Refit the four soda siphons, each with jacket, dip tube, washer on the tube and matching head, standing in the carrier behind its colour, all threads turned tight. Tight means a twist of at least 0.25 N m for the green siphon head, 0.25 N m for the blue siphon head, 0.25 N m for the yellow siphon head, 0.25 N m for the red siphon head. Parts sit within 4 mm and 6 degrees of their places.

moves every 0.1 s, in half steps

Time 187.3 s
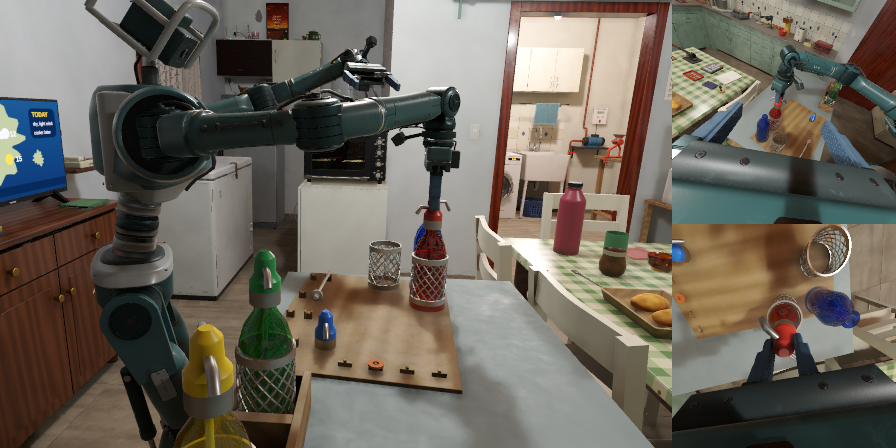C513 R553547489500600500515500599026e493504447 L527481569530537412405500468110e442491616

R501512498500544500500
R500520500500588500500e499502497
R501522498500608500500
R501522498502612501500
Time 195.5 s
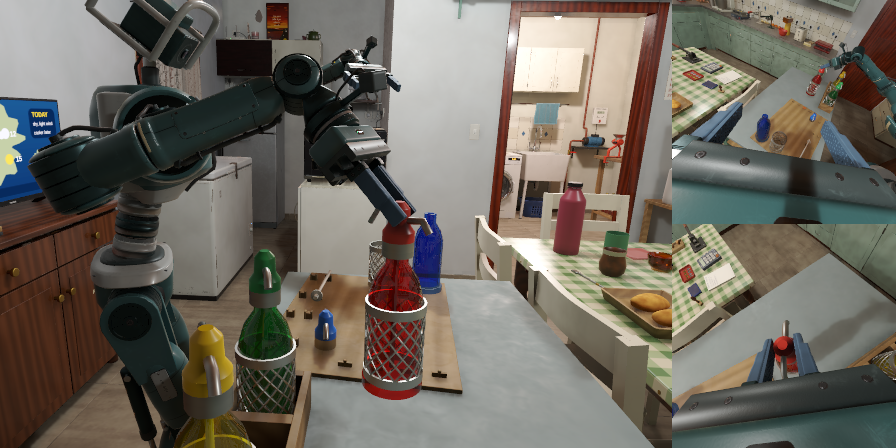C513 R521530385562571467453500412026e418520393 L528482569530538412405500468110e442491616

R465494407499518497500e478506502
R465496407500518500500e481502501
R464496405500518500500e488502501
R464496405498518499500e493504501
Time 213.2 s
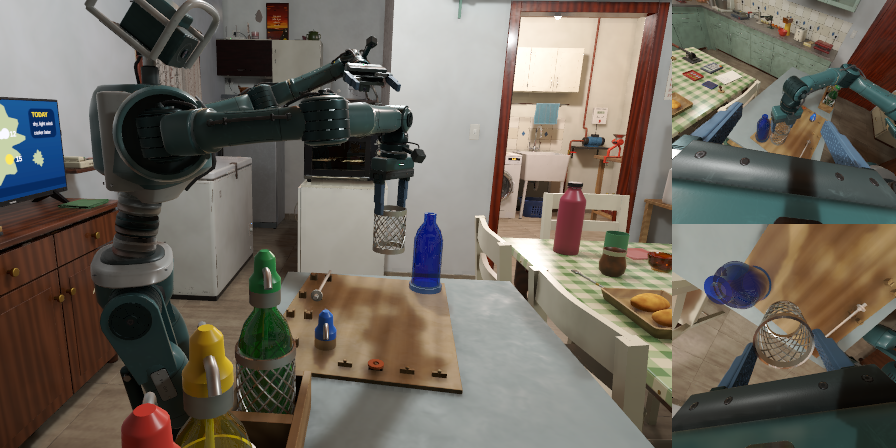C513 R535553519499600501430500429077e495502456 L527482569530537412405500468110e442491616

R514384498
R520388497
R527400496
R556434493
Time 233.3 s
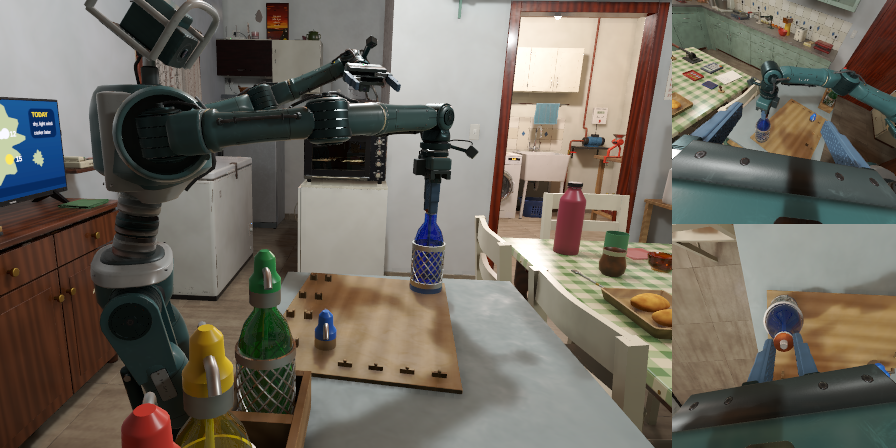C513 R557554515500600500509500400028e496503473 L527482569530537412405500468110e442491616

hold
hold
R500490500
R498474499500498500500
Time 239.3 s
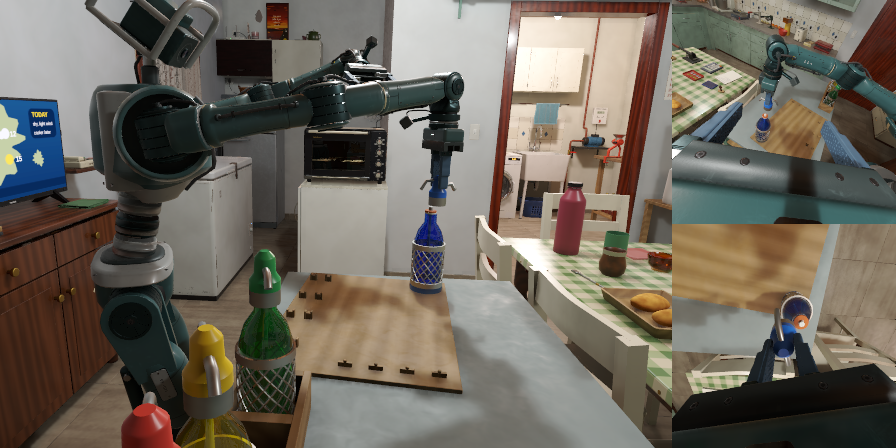C513 R560538508500600500477500597026e495496471 L527482569530537412405500468110e442490616

hold
hold
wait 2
R498500504
R498502512
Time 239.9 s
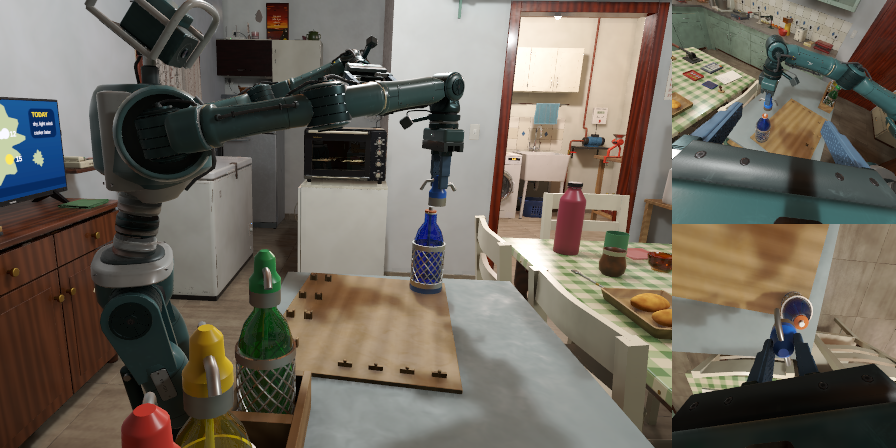C513 R559539508500600500477500597026e495496471 L528482569530538412405500468110e442490616

R496504525
R494504533
R496508529
R495512522
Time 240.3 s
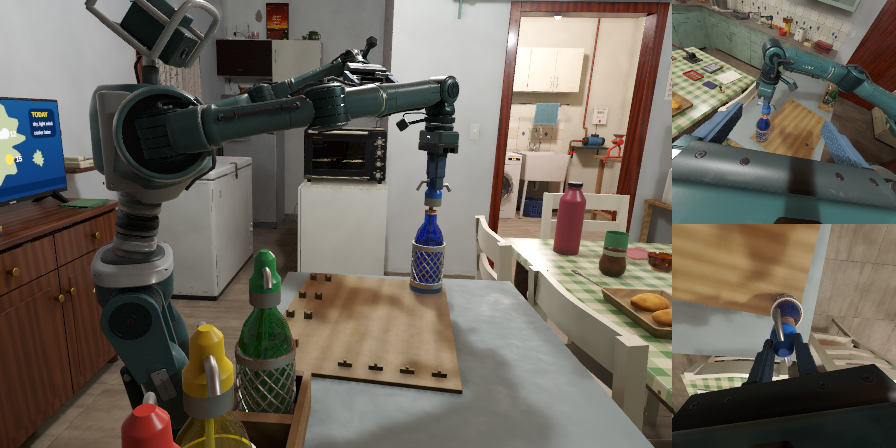C513 R558540514500600500477500597026e495496476 L527482569530537412405500468110e442490616

R497518510
R500522504
R500520500
R500518500
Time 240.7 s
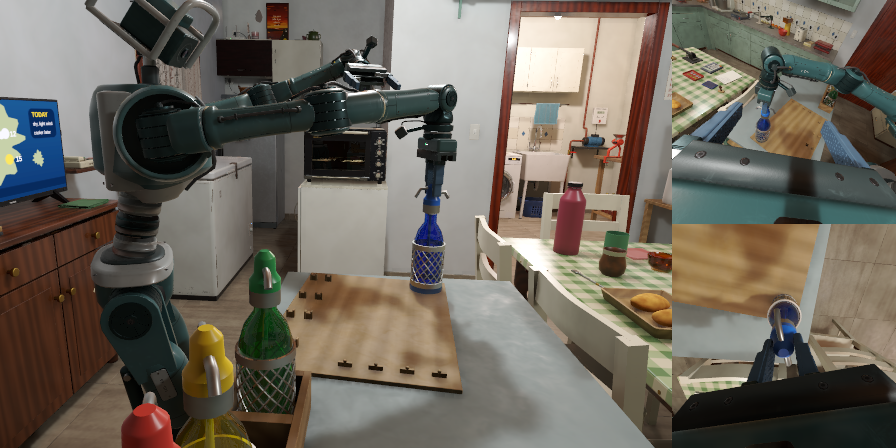C513 R558545515500600500477500597026e495498475 L528482569530537412405500468110e442490616

R500512500
R500508500
hold
hold
R500510500500548500500
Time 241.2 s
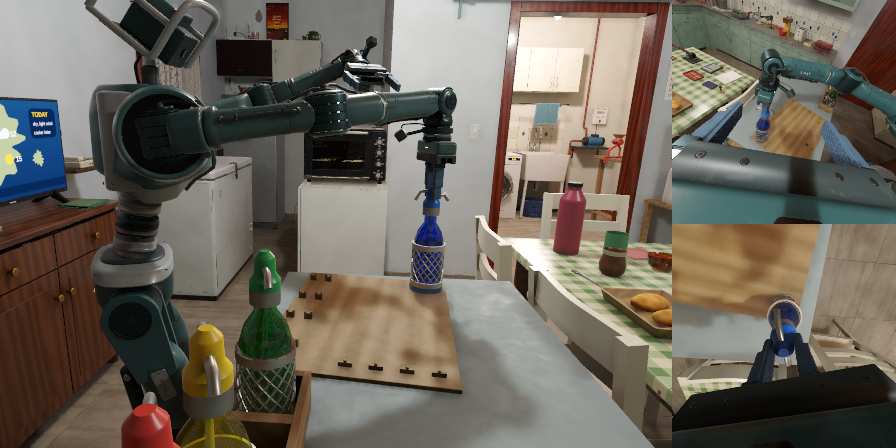C513 R558546515500600500477500597026e495499475 L527482569530537412405500468110e442490616

R500514500500596500500
R500514500500612500500
R500514500500614500500
R500514500502616501500
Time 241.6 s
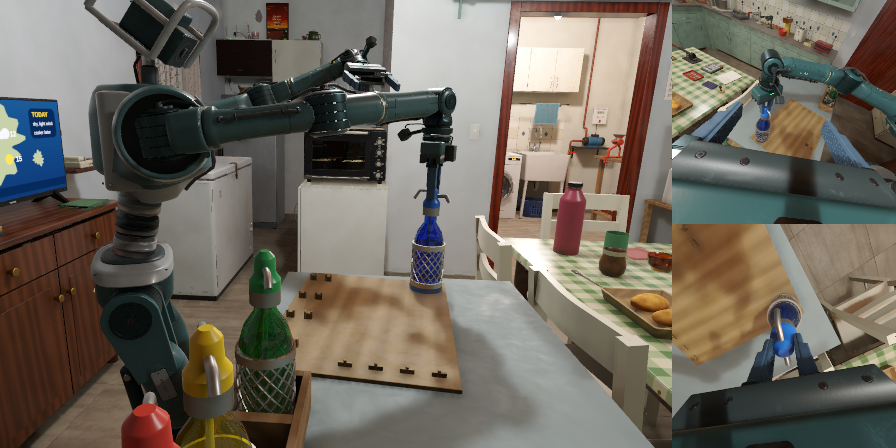C513 R558546515500600500552500586026e495499475 L527482569530537412405500468110e442490616

R500514500502614501500
R500514500500616500500
R500514500500616500500
R500514500500614500500
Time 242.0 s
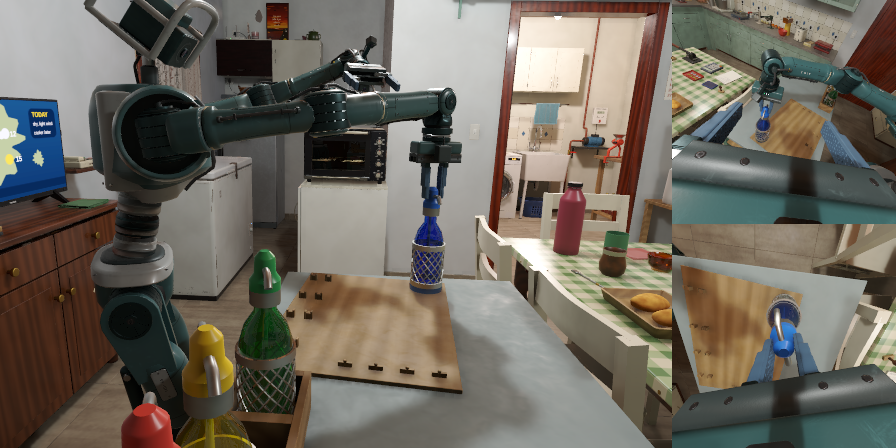C513 R558546515500600500596500527026e495499475 L527482569530537412405500468110e442490616

R500514500500614500500
R500514500500616500500
R500514500500616500500
R500514500500616500500
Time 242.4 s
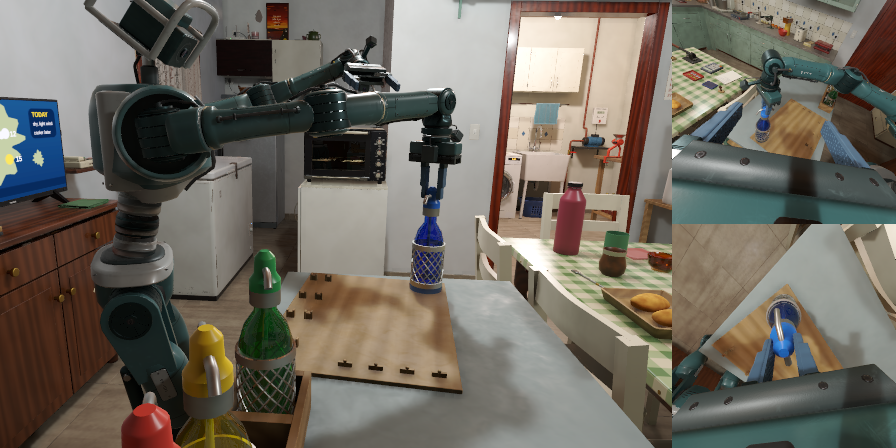C513 R558546515500600501577500436026e495499474 L527481569530537412405500468110e442490616

R500514500499614502500
R500514500499614502500e499496502
R500514500499616502500
R500514500499614502500
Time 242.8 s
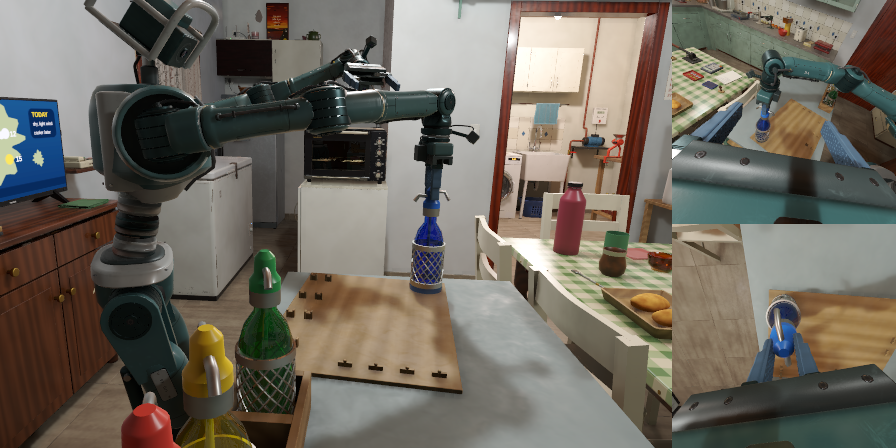C513 R558546515500600500501500400026e495498474 L527481569530537412405500468110e442490616

R500514500499616502500
R500514500499616502500
R500514500500616500500
R500514500500616500500
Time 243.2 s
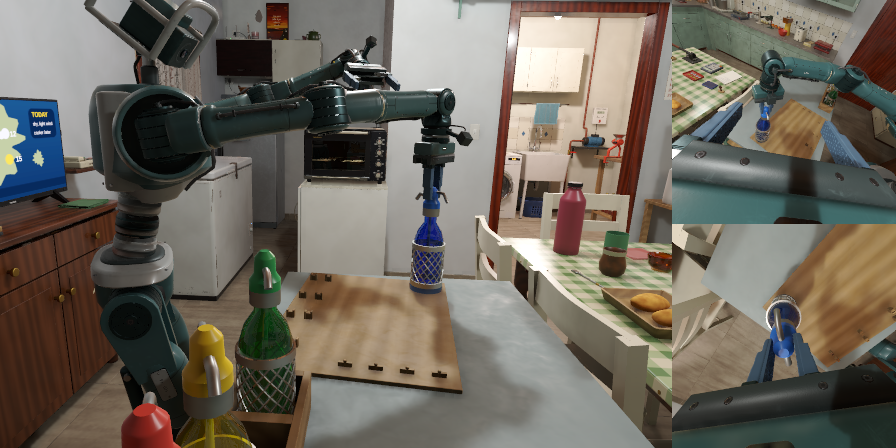C513 R558546516501600500433501426026e495498474 L527481569530537412405500468110e442490616

R501514498499616502500
R500514500499616502500
R500514500500616500500
R501508498500614500500
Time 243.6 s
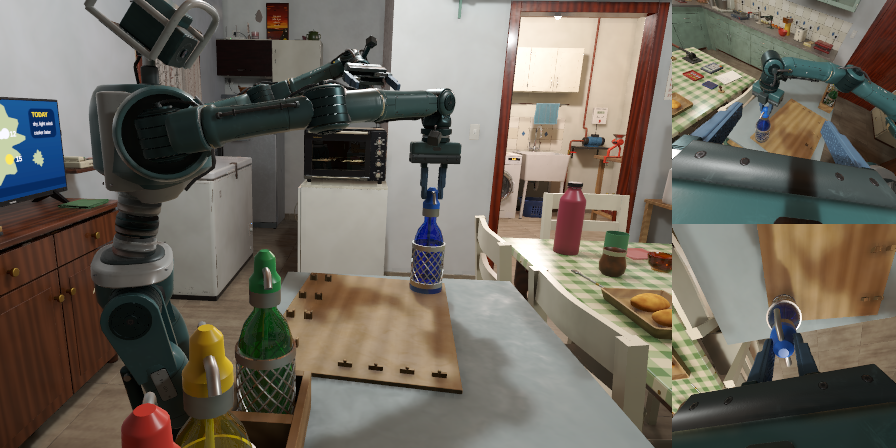C513 R558546516501600500401501514026e495497474 L527481569530537412405500468110e442490616

R501504498500608500500
R500502500500568500500
R500502500500524500500
hold
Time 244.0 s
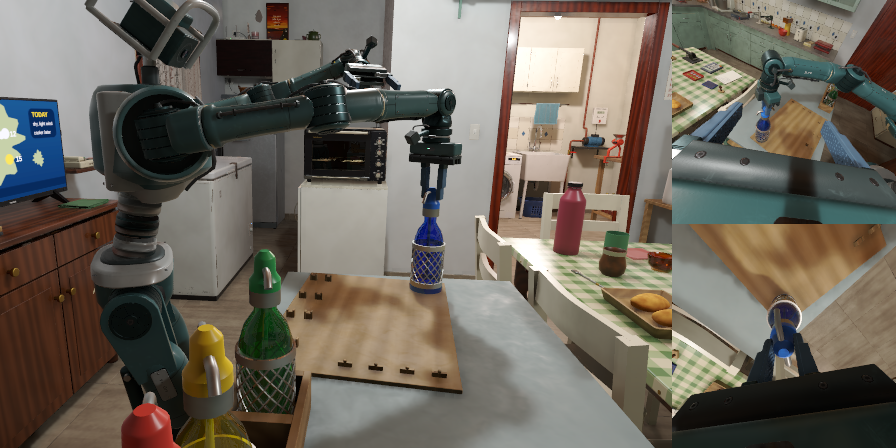C513 R558546516500600500421500561026e495497475 L527482569530537412405500468110e442490616

hold
R500504500500500500510
hold
hold
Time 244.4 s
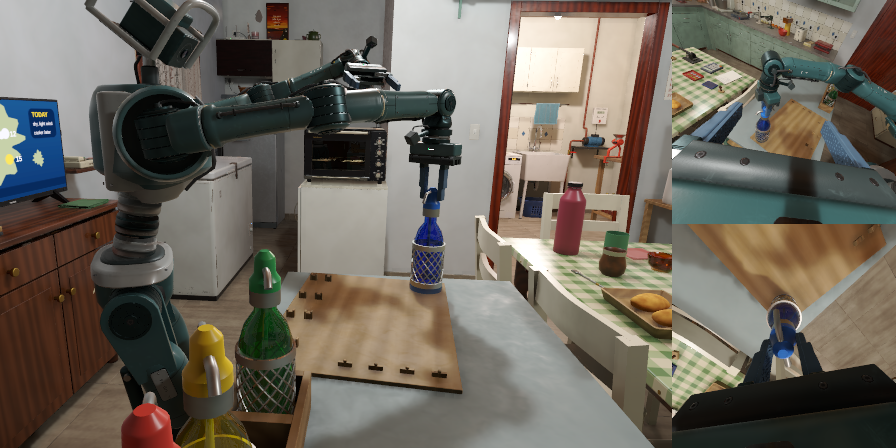C513 R558547516500600500421500561036e495497475 L527482569530537412405500468110e442490616

hold
R500494500500498500500
R498470499500480500500
R499448497500458500500
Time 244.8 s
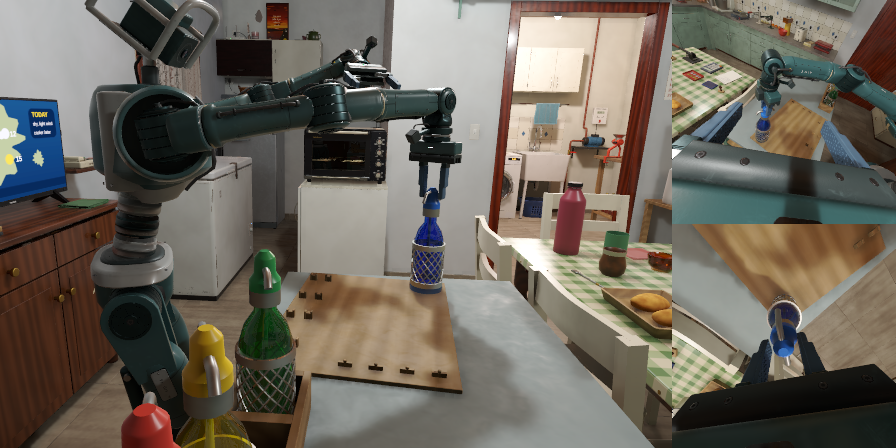C513 R558544515500600500417500556036e495496475 L528482569530537412405500468110e442490616

R501462498500430500500
R500486500499404502500
R501500503499394502500
R500502500500390500500
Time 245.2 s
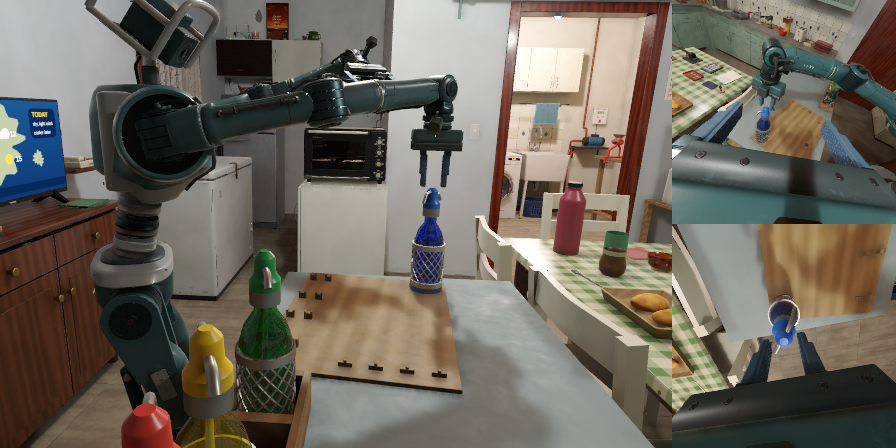C513 R558539515500600500400500494036e494494477 L528482569530537412405500468110e442490616

R500502500500390500500
R500500500500392500500
R500500500500390500500
R500500500500390500500
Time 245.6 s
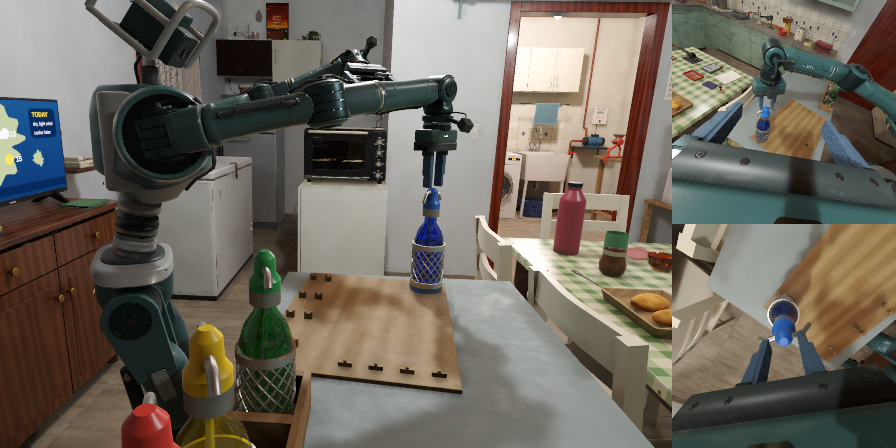C513 R558539515500600500430500429036e495495476 L527482569530537412405500468110e442490616

R500500500500392500500
R500500500500392500500
R500500500499392502500
R500500500499390502500
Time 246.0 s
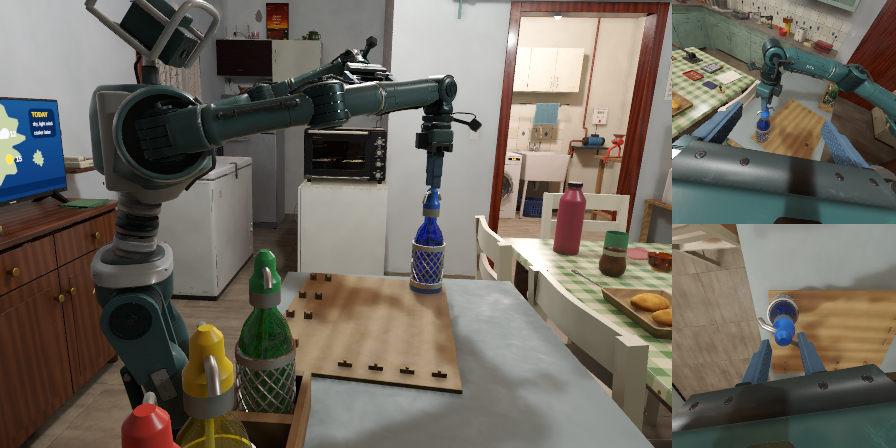C513 R558539515500600500515500401036e495495477 L527482569530537412405500468110e442490616

R502500501502390501500
R500500500502390501500
R500500500500392500500
R500500500500392500500
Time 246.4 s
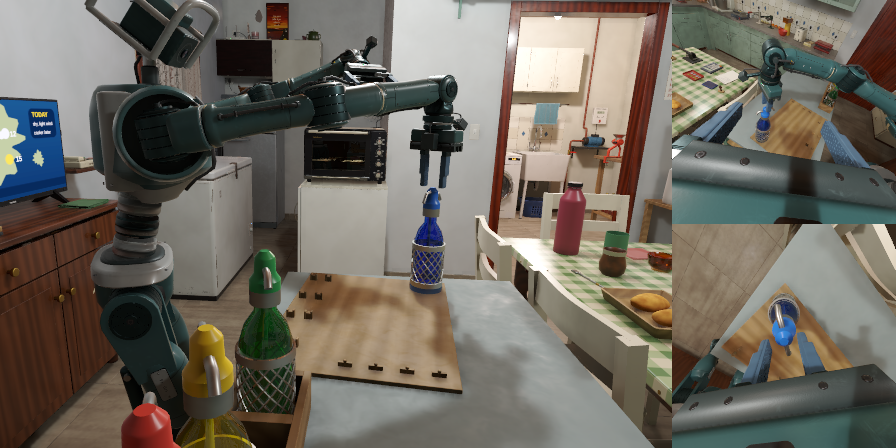C513 R558539515500600500583500445036e495496477 L527482569530537412405500468110e442490616

R500500500500392500500
R500500500500390500500
R500500500500390500500
R500500500500390500500
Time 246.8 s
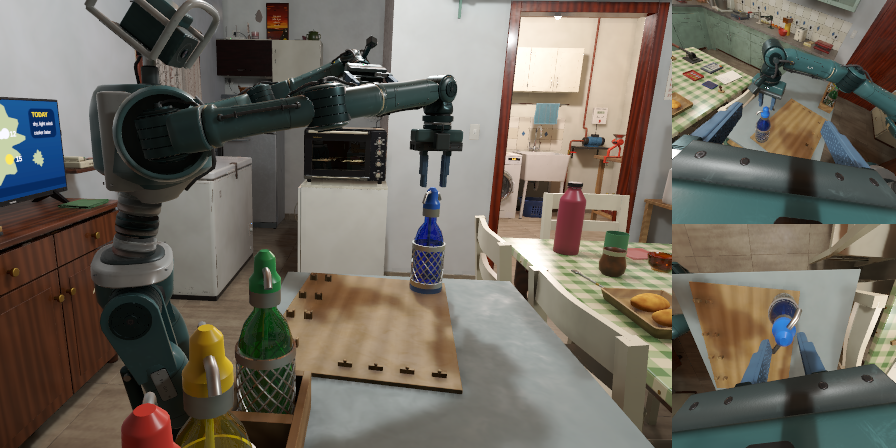C513 R558539515500600500597500523036e495496476 L527482569530537412405500468110e442490616

R500500500499390502500
R500502500499392502500
R500502500500390500500
R500500500502388501500
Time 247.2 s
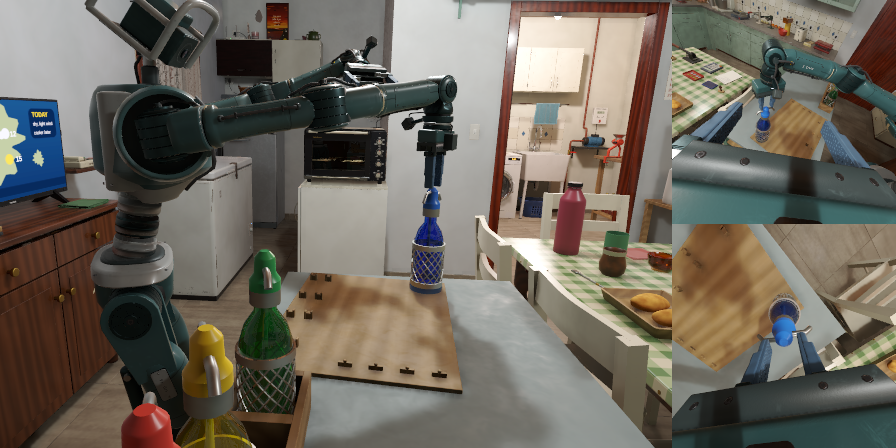C513 R558539515500600500557500582036e495497476 L527482569530537412405500468110e442490616

R500500500502392501500
R500504500500394500500
R500528500500416500500
R500548500500446500479
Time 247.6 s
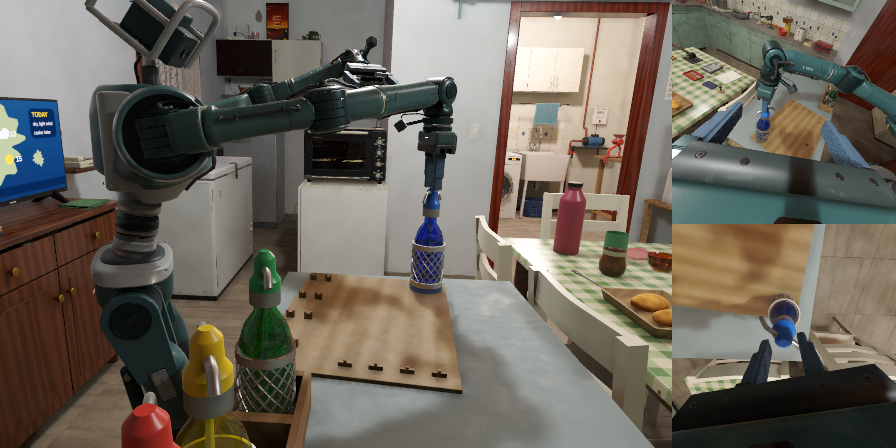C513 R558542515500600500475500597036e495498475 L527482569530537412405500468110e442490616

R500538500500472500500
hold
hold
R500506500499510502500
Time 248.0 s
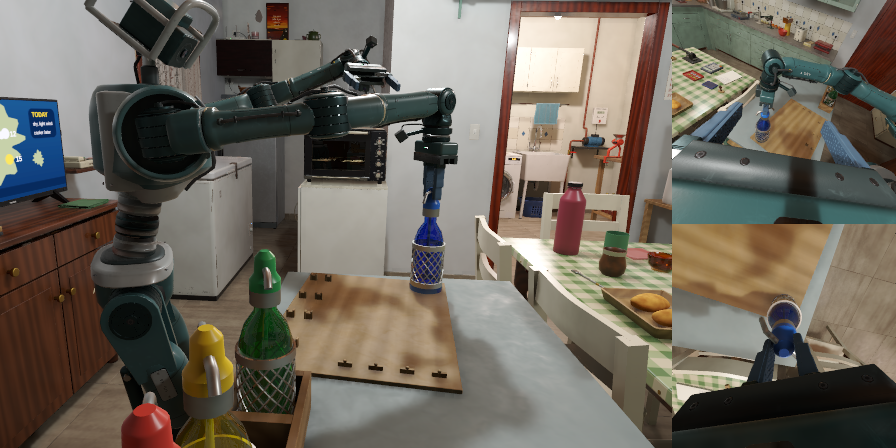C513 R558546515500600500463500593026e496500474 L527482569530537412405500468110e442490616

R500512500499550502500e497498501
R500518500500594500500
R500520500500614500500
R500520500499618502500
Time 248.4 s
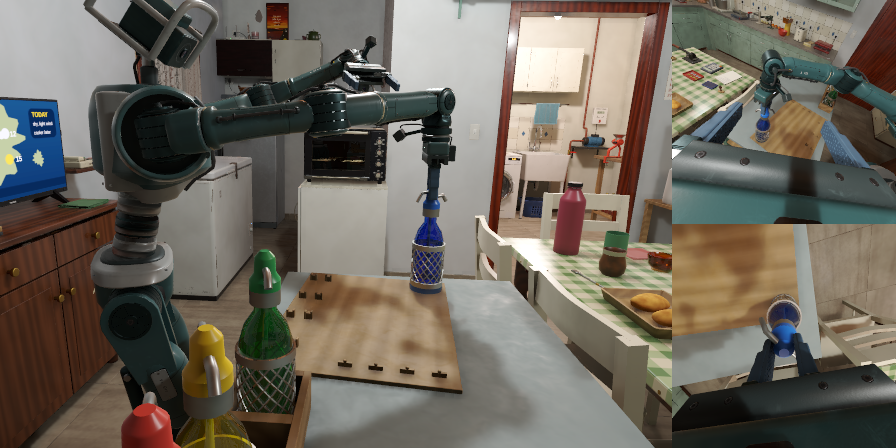C513 R558546515501600500520499598026e495499474 L527481569530537412405500468110e442490616

R500520500499618502500
R500520500499618502500
R500520500501620503500
R500520500502620501500
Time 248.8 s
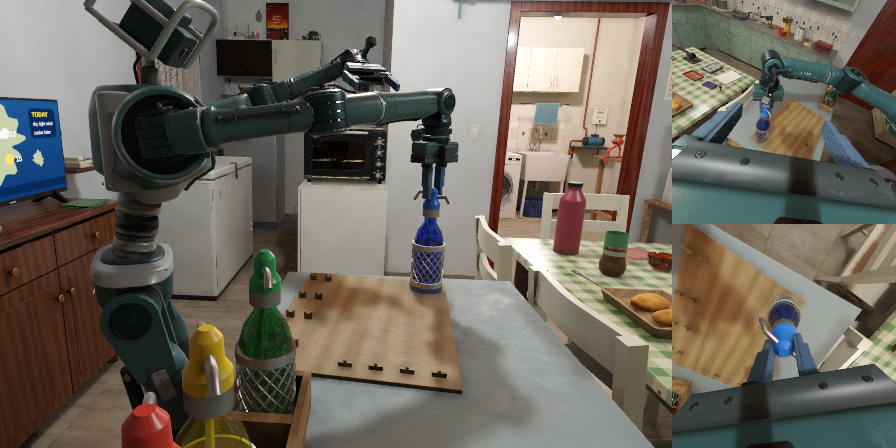C513 R558546515501600500582499557026e495499475 L527481569530537412405500468110e442490616

R500520500500620500500
R500520500499618502500
R500520500499618502500
R500520500499618502500
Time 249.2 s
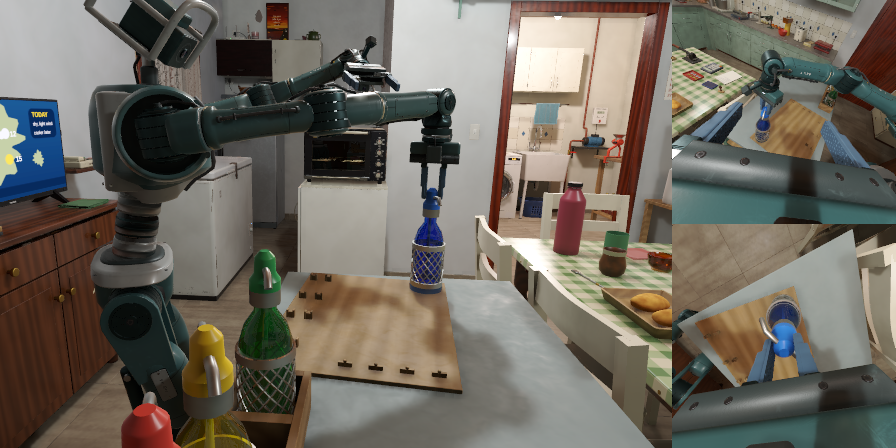C513 R558546515501600500593499462026e495499474 L527481569530537412405500468110e442490616

R500520500499620502500
R500520500499620502500
R500520500500620500500
R500520500500620500500
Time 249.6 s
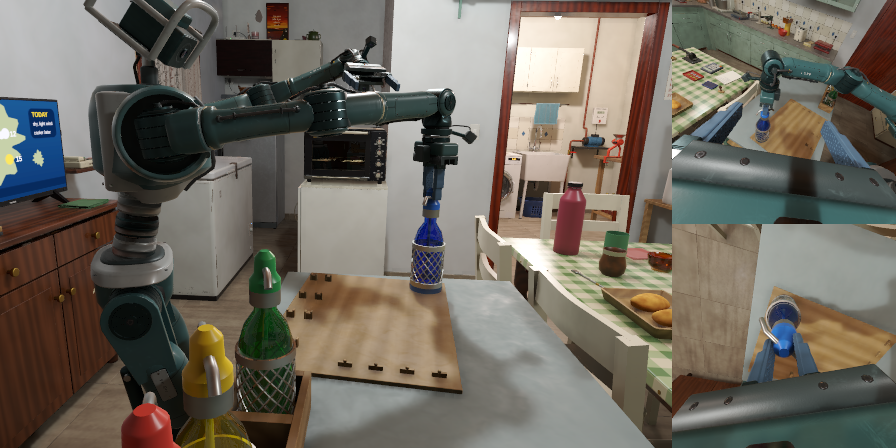C513 R558546515501600500529500404026e495499474 L527481569530537412405500468110e442490616

R500520500501620503500e500500500
R500520500501620503500
R500520500501620503500
R500520500501618503500
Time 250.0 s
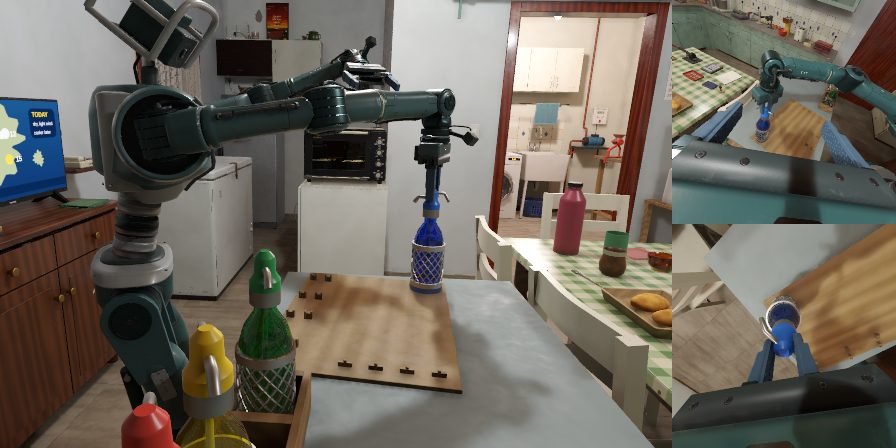C513 R558546515501600500445501417026e495498474 L527481569530537412405500468110e442490616

R500520500499620502500
R500520500499618502500
R500520500500618500500
R500520500500620500500
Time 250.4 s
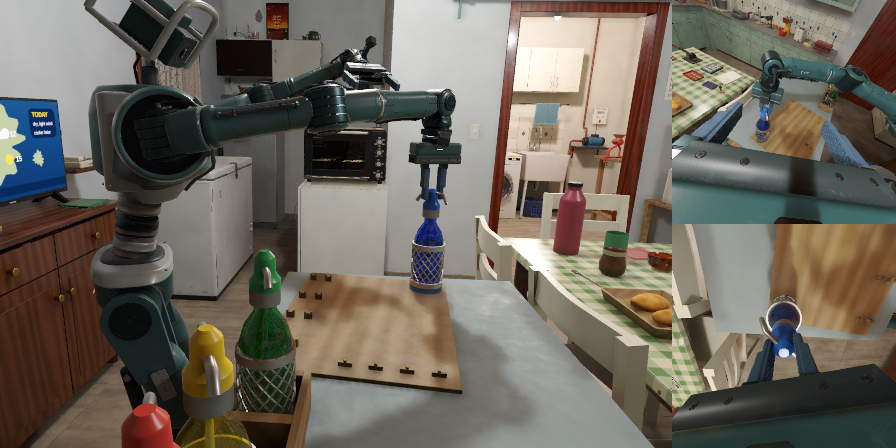C513 R558547515501600500402501479026e495497474 L527481569530537412405500468110e442490616

R500514500499620502500
R500510500499612502500
R500508500499570502500
hold
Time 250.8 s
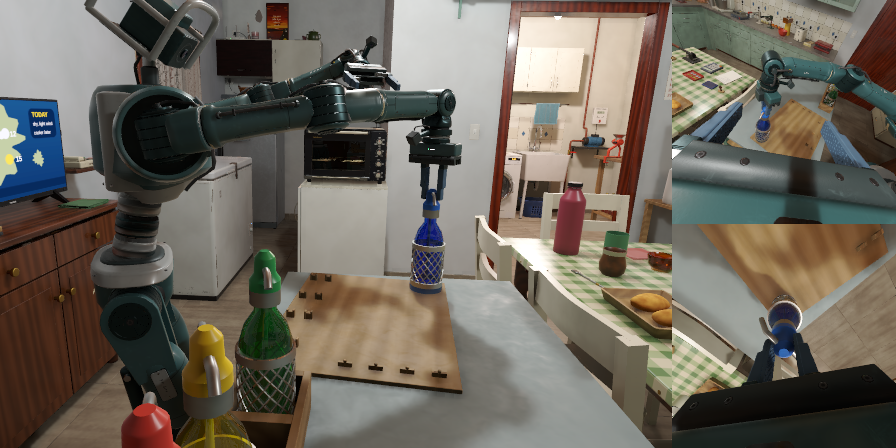C513 R558547515501600500419500559026e495497475 L527482569530537412405500468110e442490616

R500508500500506500500
hold
hold
R502502501500500500500
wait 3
R500500500500500500500
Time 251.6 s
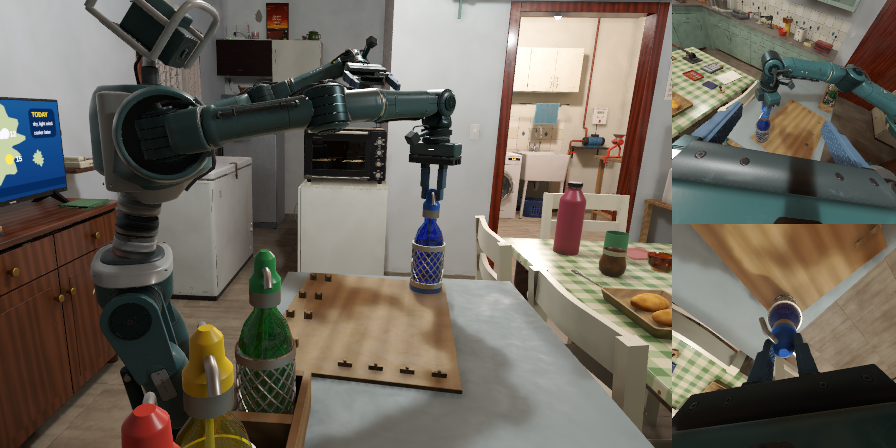C513 R558547515501600500420501560026e495497474 L527481569530537412405500468110e442490616

hold
hold
hold
R500500500500500500511
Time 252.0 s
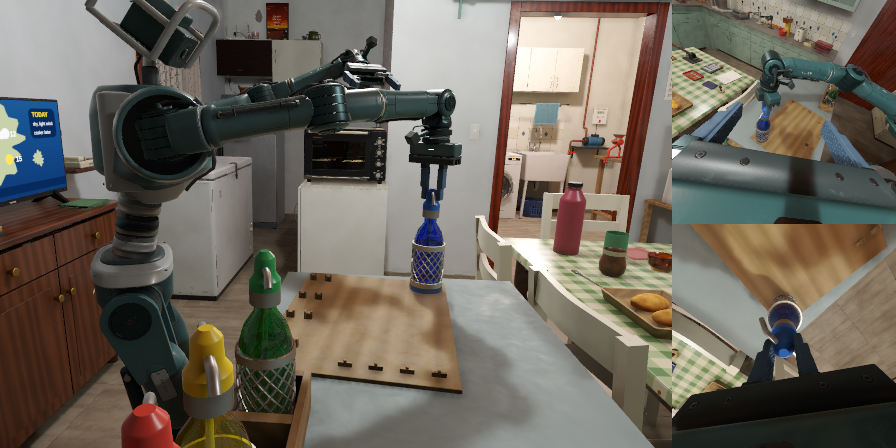C513 R558547515501600500420501560027e495497474 L527482569530537412405500468110e442490616

hold
hold
hold
hold
R500484500500490500500
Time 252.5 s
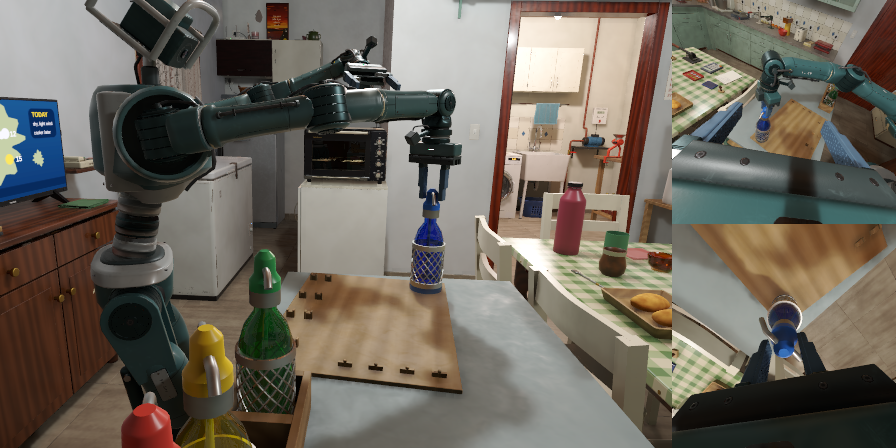C513 R558546515501600500419501559037e495497474 L527482569530537412405500468110e442490616

R500456500499472502500
R500456500499442502500
R500478500500408500500
R500496500500390500500
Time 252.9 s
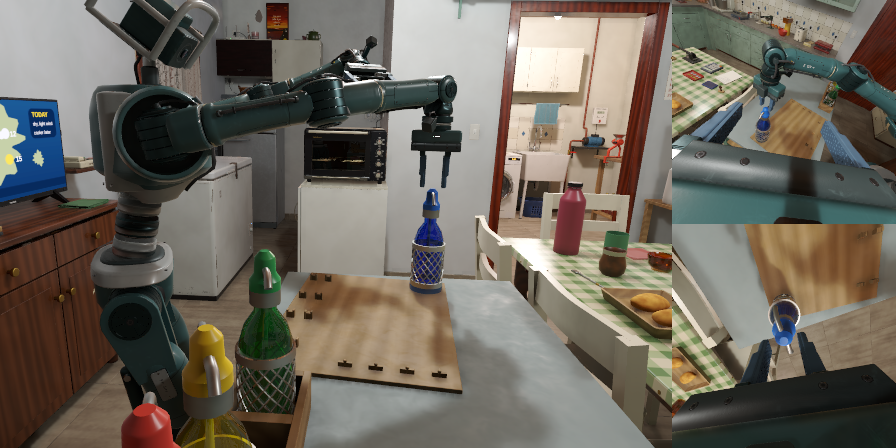C513 R558539515500600500400500510037e494494477 L527482569530537412405500468110e442490616

R500502500502388501500
R500502500502386501500
R500500500500386500500
R500500500498386499500
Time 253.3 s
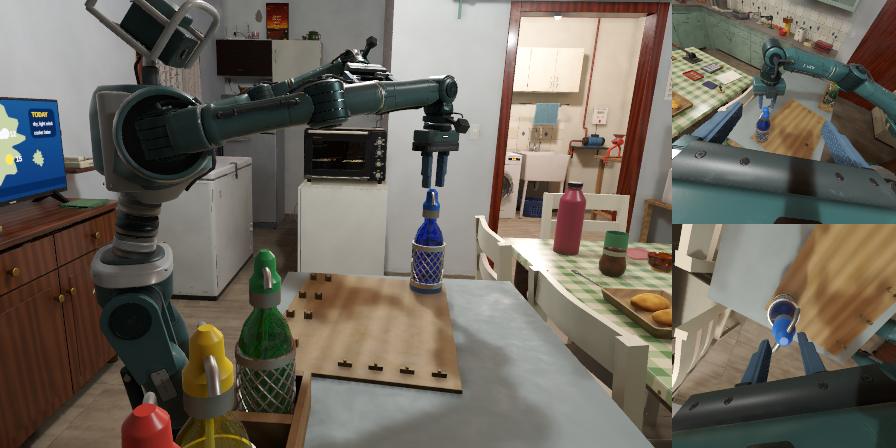C513 R558539515500600501421500439037e495495476 L527482569530537412405500468110e442490616

R500502500500386500500
R500502500500386500500
R500500500500386500500
R500500500500386500500
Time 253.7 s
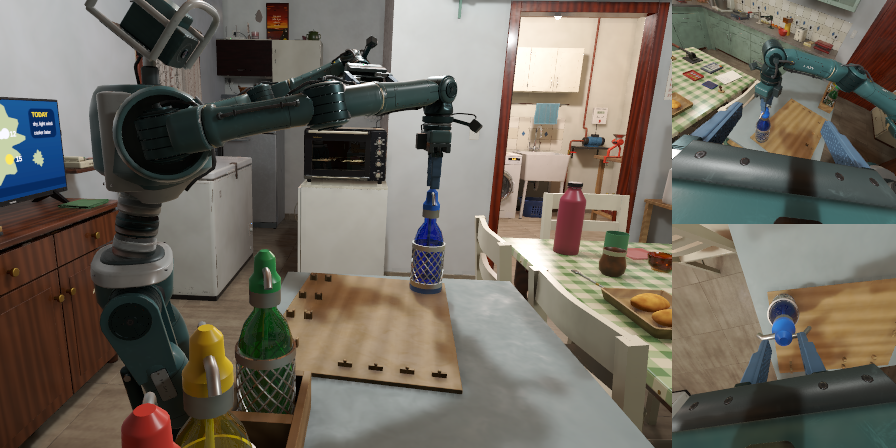C513 R558540515500600500506500400037e495495476 L527482569530537412405500468110e442490616

R500500500500386500500
R500500500500384500500
R500500500500384500500
R502500501500384500500
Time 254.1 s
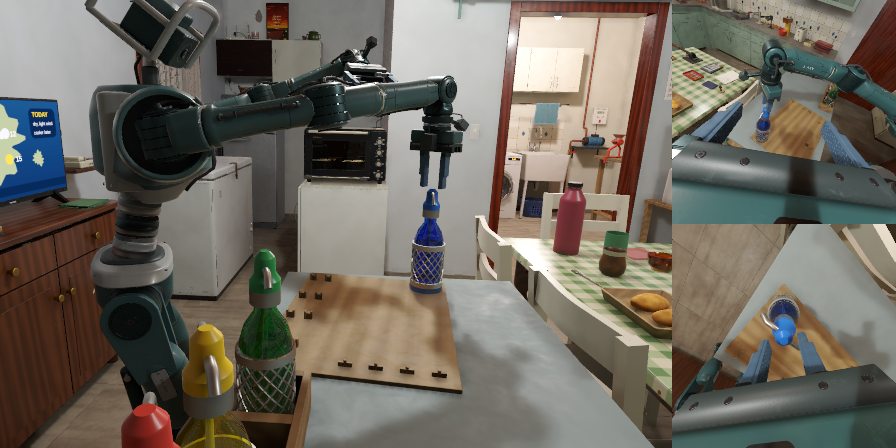C513 R558540515500600500581500441037e495496476 L527482569530537412405500468110e442490616

R502500501499386502500
R500500500499386502500
R500500500500386500500
R498518499500406500500
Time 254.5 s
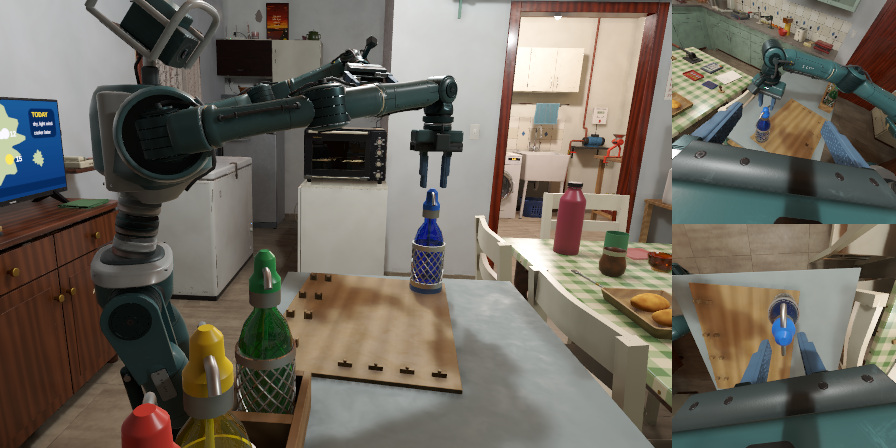C513 R558540515500600500598500521037e495496477 L527482569530537412405500468110e442490616

R498544499500432500479
R500546500502460501500
hold
R499504502500498500500
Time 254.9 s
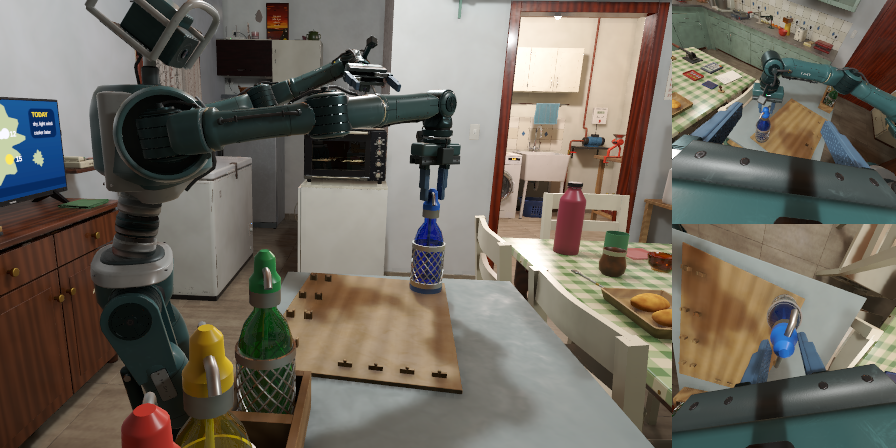C513 R558547515500600500590500544037e496500474 L528482569530538412405500468110e442490616

hold
hold
hold
hold
hold
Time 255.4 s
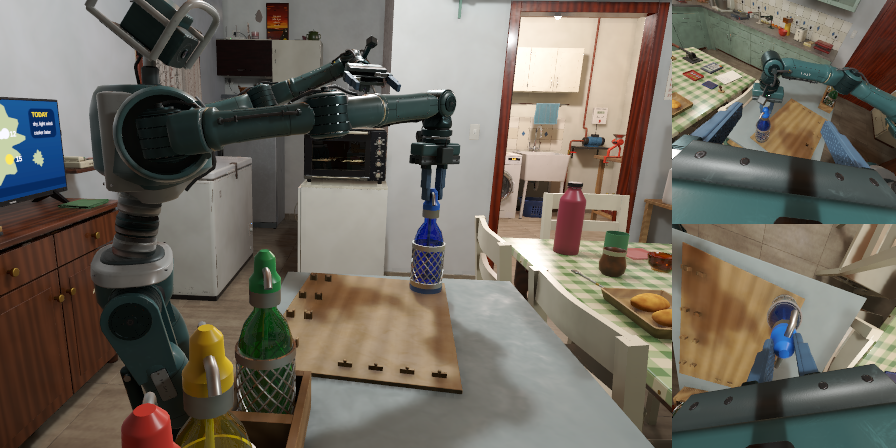C513 R558547515500600500590500544026e496500474 L528482569530537412405500468110e442490616

R501504498500528500500
R501512498500574500500
R500514500500604500500
R500516500500612500500
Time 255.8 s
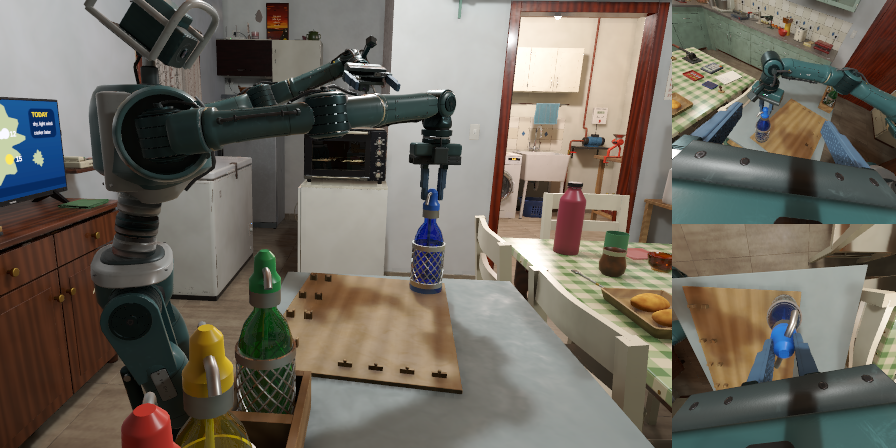C513 R558547515500600500600500499026e496500474 L527481569530537412405500468110e442490616

R501516498500614500500
R501516498499616502500
R500516500499612502500e501496503
R500514500497614501500e497496501
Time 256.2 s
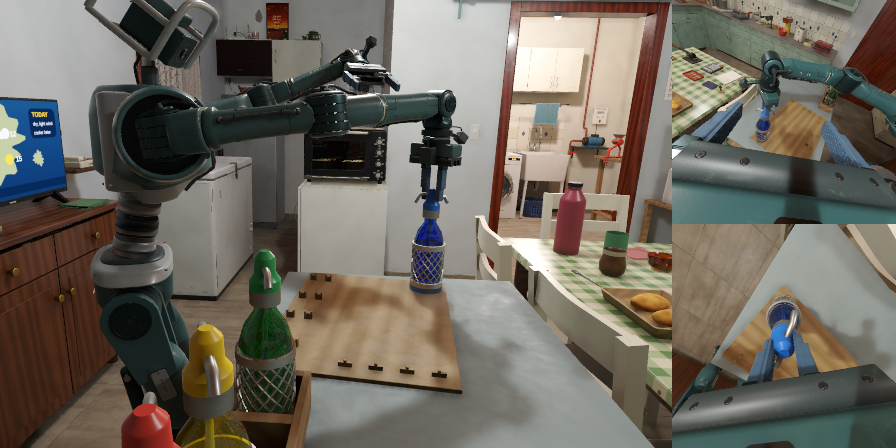C513 R558547515500600501565500424026e495499474 L527482569530537412405500468110e442490616

R500514500499614502500
R500516500499612502500
R498514499499614502500
R498514499499614502500
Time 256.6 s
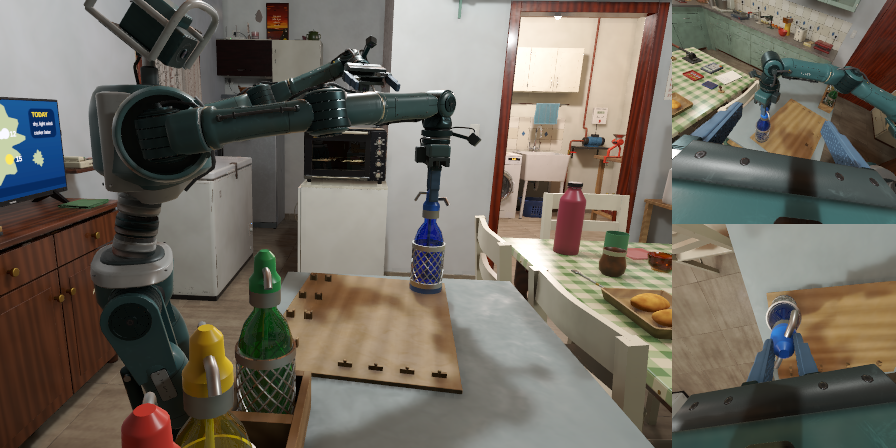C513 R558547515501600500485500401026e495499474 L527481569530537412405500468110e442490616

R500516500499612502500
R500516500499612502500
R500516500500614500500
R499516502500614500500
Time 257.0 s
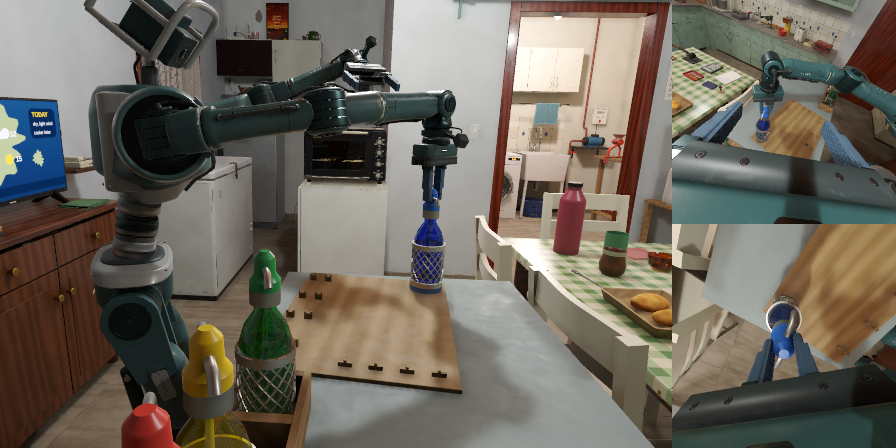C513 R558547515501600500416501445026e495498474 L527481569530537412405500468110e442490616

R499516502500614500500
R500514500502614501500
R500512500502614501500
R500506500499614502500
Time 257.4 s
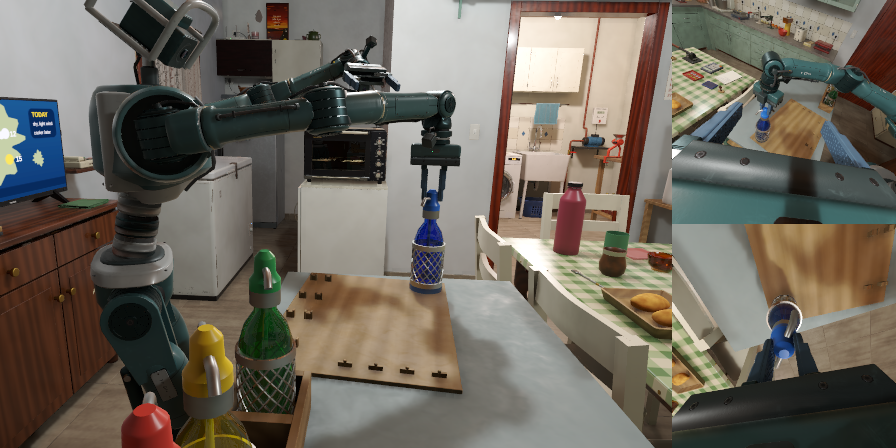C513 R558547515501600500404501528026e495498474 L527482569530537412405500468110e442490616

R500504500499582502500
R500502500500538500500
R500502500500510500500
hold
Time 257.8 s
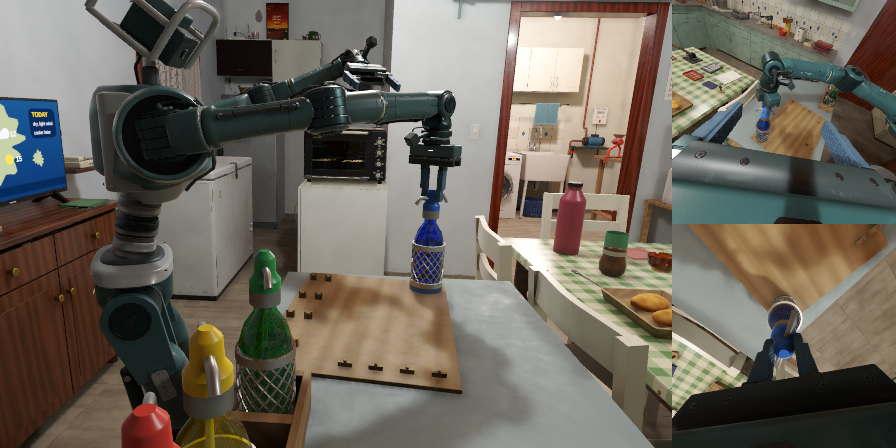C513 R558547515500600500421500561026e495498474 L527482569530537412405500468110e442490616

R500502500500502500511
hold
hold
hold
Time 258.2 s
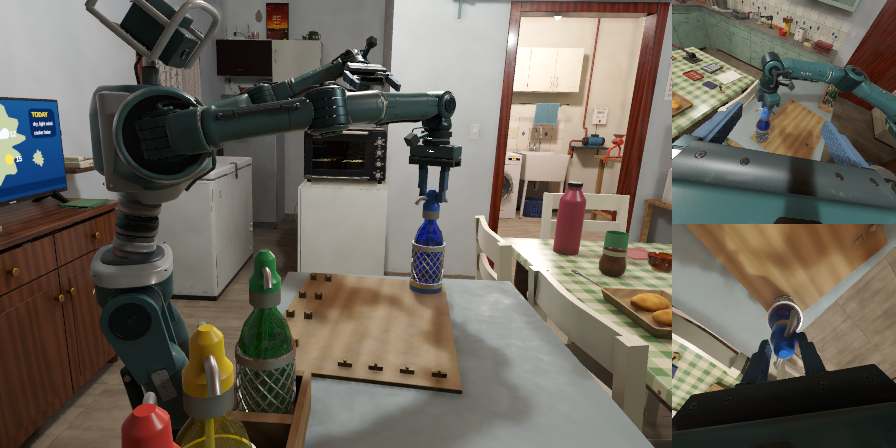C513 R558548515500600500421500562037e495498474 L527482569530537412405500468110e442490616

hold
R500482500500486500500
R502454501500468500500
R501452503500440500500
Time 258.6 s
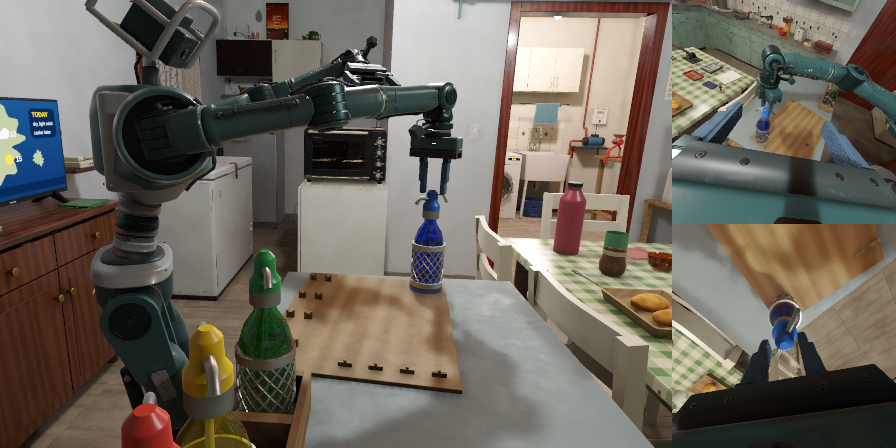C513 R558541515500600500412500547037e495496475 L528482569530537412405500468110e442490616

R499476502500408500500
R500496500500390500500
R501502498499384502500
R500502500499384502500
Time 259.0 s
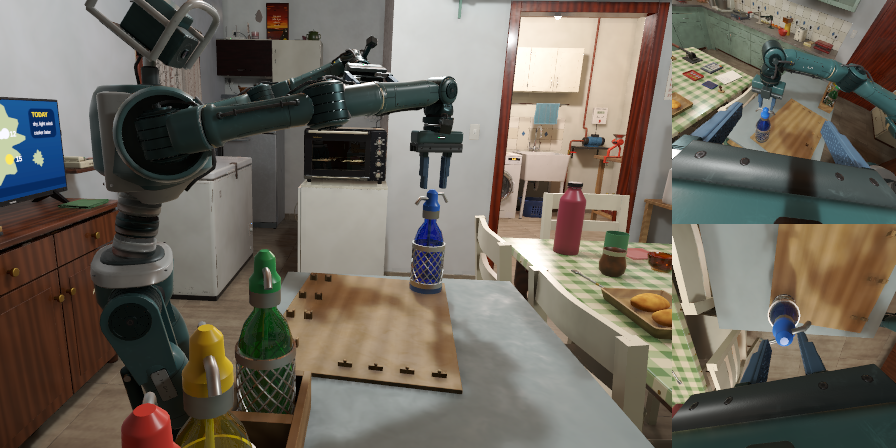C513 R558540515500600500403500478037e495495476 L528482569530538412405500468110e442490616

R499500502500384500500
R500500500500382500500
R501500498500384500500
R500500500500384500500
